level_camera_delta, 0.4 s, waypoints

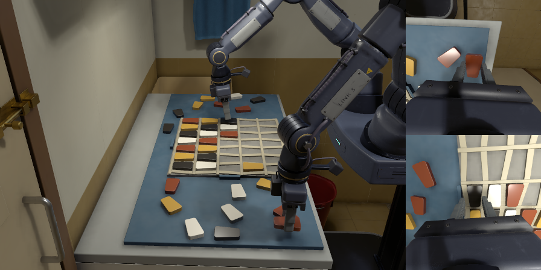R 79 590 1246, 16 99 3, 0 3 -100, 40. L 186 591 672, 0 100 0, -10 0 -99, 35. Base. Camera 650, -1 48 88, 100 2 0

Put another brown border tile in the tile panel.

R437492531498428504508 L460489592500500500490 B500500500
